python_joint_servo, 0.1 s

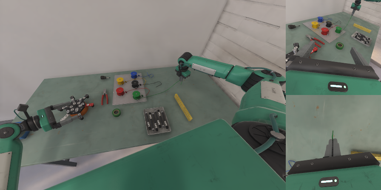R joints 69 67 -77 90 -113 85 105, 599 -540 105, 7 -25 -97, -99 -16 -3, 1. L joints 1 36 7 118 96 -69 131, 510 248 189, 39 -87 -30, -91 -41 1, 110. Torso joints 655. Base. Head -20 50. Camera 126 -27 642, 60 -22 -77, -34 -94 0
right.servo_j([1.201, 1.167, -1.353, 1.566, -1.975, 1.478, 1.830])
right.gripper.move(0.001)
left.servo_j([0.022, 0.624, 0.130, 2.061, 1.683, -1.207, 2.281])
left.gripper.move(0.110)
torso.move(0.655)
base.move(0.000, 0.000, 0.000)
head.move(-0.345, 0.874)

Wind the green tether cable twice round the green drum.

right.servo_j([1.292, 1.167, -1.342, 1.685, -2.013, 1.572, 1.856])
right.gripper.move(0.000)
left.servo_j([0.025, 0.625, 0.130, 2.062, 1.683, -1.208, 2.284])
torso.move(0.654)
head.move(-0.343, 0.875)
